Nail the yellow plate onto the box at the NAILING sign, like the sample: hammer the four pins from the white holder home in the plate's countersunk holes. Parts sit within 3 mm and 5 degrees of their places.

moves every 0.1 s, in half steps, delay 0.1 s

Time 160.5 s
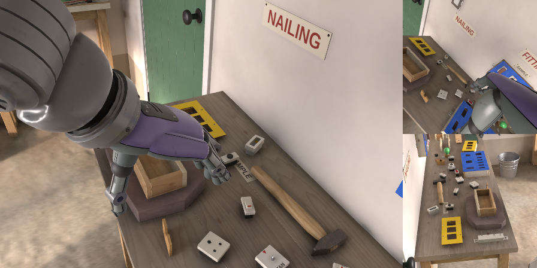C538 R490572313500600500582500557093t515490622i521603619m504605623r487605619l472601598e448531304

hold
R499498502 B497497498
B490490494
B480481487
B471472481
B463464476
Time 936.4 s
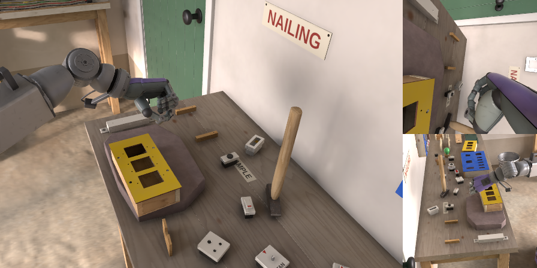C538 R486614403565564459554499584000t516543603i521552602m506535581r492530573l483529566e425584379

Re500498500
Re500492500
Re500496500
Re500494500
Re500494500
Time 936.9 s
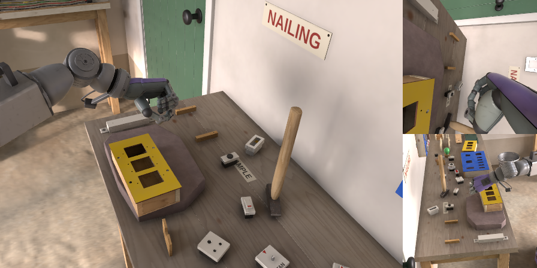C538 R486614403565564459554499584000t516543603i521552602m506535581r492530573l483529566e424583379

Re500494500
Re500492500
Re500494500
Re500492500
Re500492500
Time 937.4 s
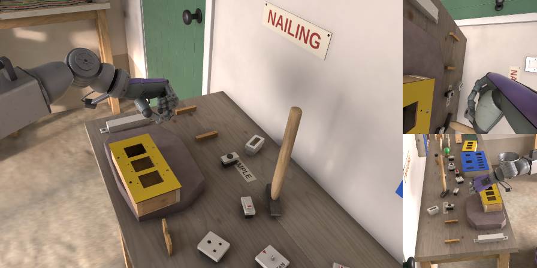C538 R486614403565564459554499584000t516543603i521552602m506535581r492530573l483529566e424581379

Re500492500
Re502492501
Re502492501
Re500494500
Re502492501
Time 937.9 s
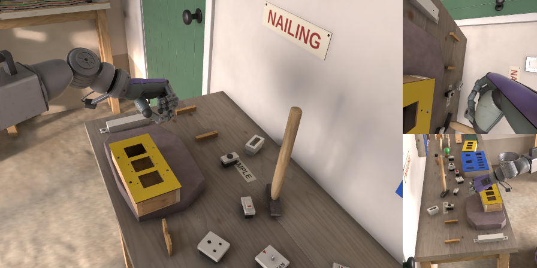C538 R486614403565564459554499584000t516543603i521552602m506535581r492530573l483529566e424579379

Re502494501
R499496497e502492501
Re499494502
Re502494501
Re499496502
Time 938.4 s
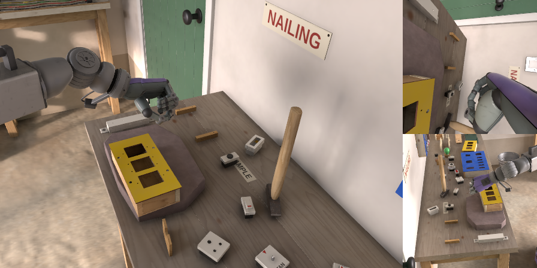C538 R486614403565564459554499584000t516543603i521552602m506535581r492530573l483529566e424577379

R498496499
Re499496502
R499496497
hold
hold
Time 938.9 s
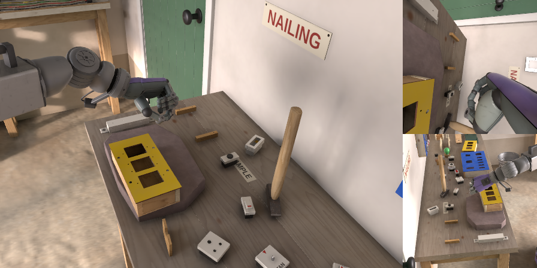C538 R486614403565564459554499584000t516543603i521552602m506535581r492530573l483529566e424577379

hold
R499500497503496507500
R502504497506492516500
R504508493511488524500
R505510492512484529500
R505512492514482533500
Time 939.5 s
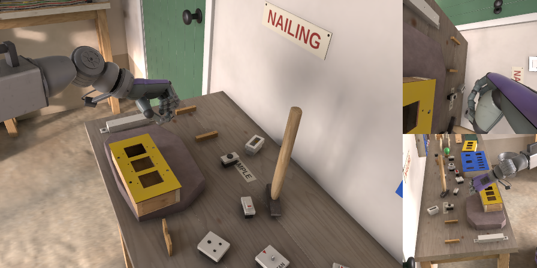C538 R486616403561571464550501587000t516543603i521552602m506535581r492530573l483529566e428575376

R507510493516482534500
R507512493516482534500
R506512494516482534500
R506514494514482533500
R509518494513482535500
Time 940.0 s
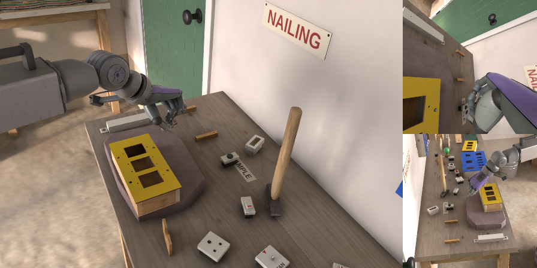C538 R487620403542589482535502594000t516543603i521552602m506535581r492530573l483529566e440571367

R507528493509482534500
R507538493503480535500
R507546493498480532500
R507550493495482530500
R506554494491482528500
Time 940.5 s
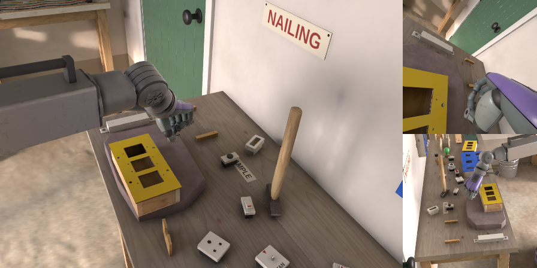C538 R488629402517598491519505598000t516543603i521552602m506535581r492530573l483529566e458575363

R506552494490482527500
R506542494492486519500
R503530495497492512500
R499518497
R497512498
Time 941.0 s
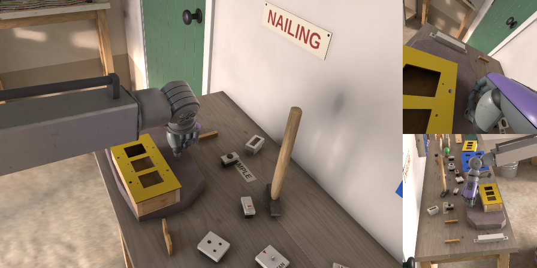C538 R489640401500599486504514599000t516543603i521552602m506535581r492530573l483529566e471584366

hold
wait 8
R499496497
hold
hold
hold
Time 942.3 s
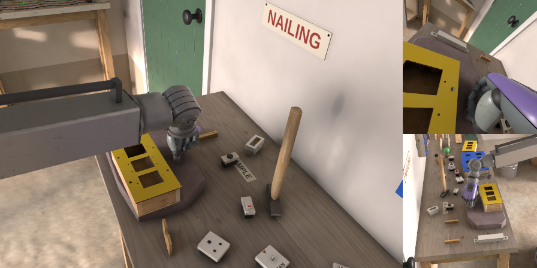C538 R489642401499599486504514599000t516543603i521552602m506535581r492530573l483529566e471585366

R498498499
R498500499
R498502499
R499502497
hold
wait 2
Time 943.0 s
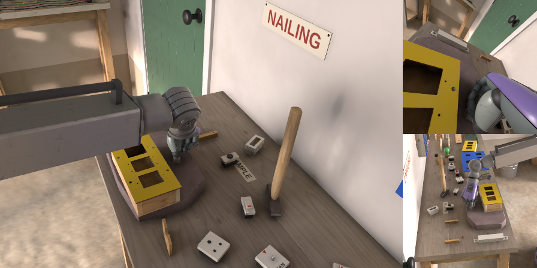C538 R489643401499599486504514599000t516543603i521552602m506535581r492530573l483529566e471586366

Rt501501500i500498499
Rt500499500i500501500r500500501l499500500
Rt499498500i500502500r500500501l499500500
Rt500497500i501503500r500500499l501500500
Rt500496500i500504500m500500501r500501500l501501501
Rt501493502i499507502m500501503r500501502l500501502
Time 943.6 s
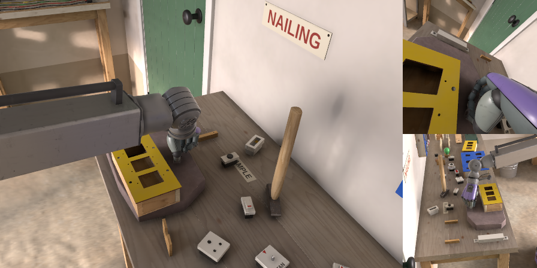C538 R489643401499599486504514599000t516541603i521554602m506535581r492530573l482529566e471586366

Rt501493501i498507502m500501504r499501503l500501502
Rt501496501i499504501m500501504r499501503
Ri499502501m500501503l501501501
Rt500501500r500500502
Ri499500501l500501501
Rl500501501
Rt501500500i499500501l500502503
